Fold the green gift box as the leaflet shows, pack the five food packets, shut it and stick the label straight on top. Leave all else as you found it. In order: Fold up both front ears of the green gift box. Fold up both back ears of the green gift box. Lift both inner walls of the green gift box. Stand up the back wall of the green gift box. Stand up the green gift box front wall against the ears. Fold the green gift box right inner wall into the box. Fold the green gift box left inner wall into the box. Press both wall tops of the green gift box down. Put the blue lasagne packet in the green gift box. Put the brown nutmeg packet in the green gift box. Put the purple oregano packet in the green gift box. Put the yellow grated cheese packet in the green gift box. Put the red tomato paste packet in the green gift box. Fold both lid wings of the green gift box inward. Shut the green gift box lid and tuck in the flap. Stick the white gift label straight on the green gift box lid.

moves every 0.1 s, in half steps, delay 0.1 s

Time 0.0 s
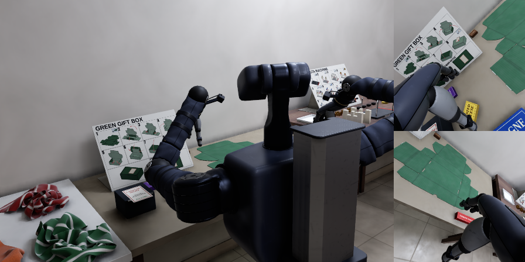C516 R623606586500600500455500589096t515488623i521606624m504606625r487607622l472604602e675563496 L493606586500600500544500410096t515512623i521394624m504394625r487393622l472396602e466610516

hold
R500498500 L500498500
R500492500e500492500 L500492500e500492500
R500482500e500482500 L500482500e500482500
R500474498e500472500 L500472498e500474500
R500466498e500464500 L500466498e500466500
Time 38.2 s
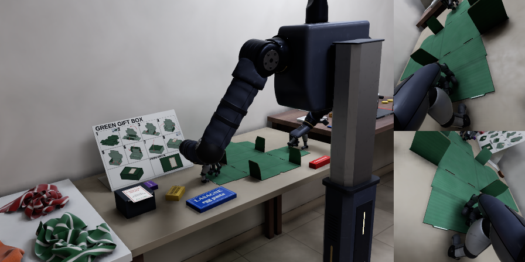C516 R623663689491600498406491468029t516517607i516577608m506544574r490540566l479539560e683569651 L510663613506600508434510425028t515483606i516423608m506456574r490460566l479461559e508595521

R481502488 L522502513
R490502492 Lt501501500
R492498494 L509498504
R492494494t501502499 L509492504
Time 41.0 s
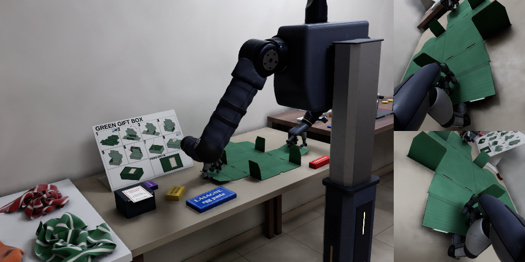C516 R621660688490599497406490468027t517518606i516577608m506544574r490540566l479539560e685567651 L511660614507599508434510425027t516482606i516423608m506456574r490460566l479461559e508594521

R498514499 L502514500
R493506496 L507508504
R492502494t499499500 L510504506t500501500
R492500494 L508500506
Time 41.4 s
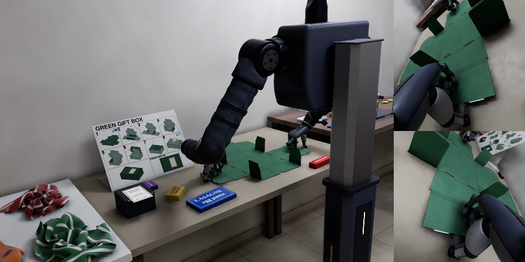C516 R621663688490599497406490468028t517517607i516576607m506544574r490540566l479539560e683569651 L512663614507599508435511425028t516483606i516423607m506456574r490460566l479461559e509595522

R492496494 L507496504
R493490496t500501500 L507490504
R493484496 L507484502
R493480496 L507478502
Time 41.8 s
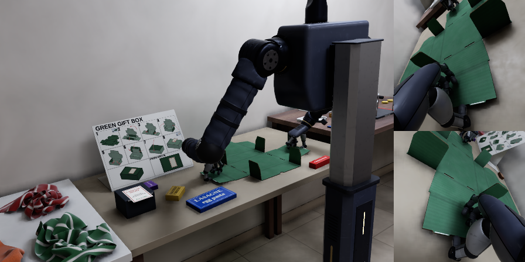C516 R620661687490599497406490468030t515516607i516577608m506544574r490540566l479539560e684568651 L512661615507599508435510425029t516484607i516423608m506456574r490460566l479461559e509595522

R490476494t501502499 L507474504
R488472493 L510472506
R487472491500500498500t501502499 L512472507498500500500t501498500
R488470493501500496500 L511470510497500503500t501499500
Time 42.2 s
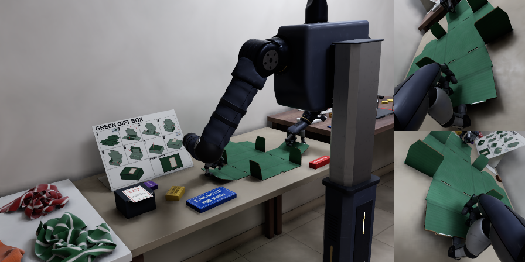C516 R618656686490599497406490468028t516517606i516577608m506544574r490540566l479539560e687566651 L514656616507599508434510425029t516483607i516423608m506456574r490460566l479461559e508594521

R485466491501500496500e511472510 L513466511497500503500
R483462488501500496500 L519462512497500503500
R475456483 L525456517e502504510
R470450479 L532450521
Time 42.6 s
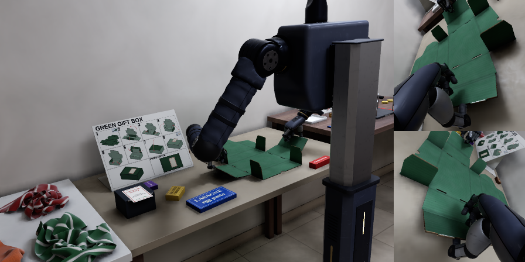C516 R615648684494600498406493468028t516518606i516577608m506544574r490540566l479539560e690560653 L517648618504600505434507425028t516483607i516423608m506456574r490460566l479461559e506593522

R461446475 L539446525
R455444468500500502500t500499500 L545444532501500498500
R446446464498500507500 L554448536505500495500
R441452461495500512500 L560452541510500491500t500500499
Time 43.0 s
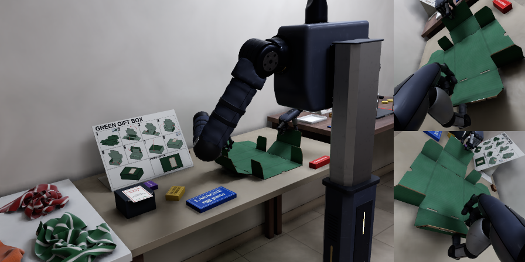C516 R606636678493600498406492468028t516517606i516577608m506544574r490540566l479539560e692555654 L526636625506600506434508425028t516483607i516423608m506456574r490460566l479461559e507594526

R438466456494500518500e491504504 L564464542514500488500
R438478456493500522500t500501500i500499500e488512503 L566476541517500486500t500498499i500501499
R440488457492500525500t500504499i500496499m500500499r500500499l500500499 L563488540518500483500t500496499i500504499m500500499r500500499l500500499
R442496459490500527500t500505499i500495499m500500497r500500497l500500498 L559498537520500483500t500492499i501507498m500500497r500500497l500500498
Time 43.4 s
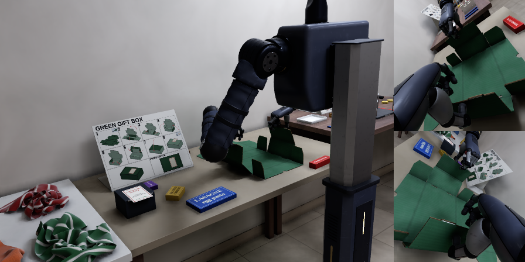C516 R590629667476597492408475469027t516518606i516575607m506544574r490540566l479539559e689557655 L542629635517597518436525427026t516481606i516424607m506456574r490460566l479461559e514599533

R447506462490500527500i500497499l500500498 L556508534524500480500t500490498i501509497l500500497
R465508474491500523500t501500501i500501501m500500501r500500501l500500501 L538510521520498483500t500503501i500498501m500501500r500500499l501500500
R507496504498500507500 L492496494505498497500t501506501i499495502m500500502r500500502l500500502
R545484530504500491500t500495501i500504501m500500502 L454484470492500508500t500510502i499493502m500500502l500500502
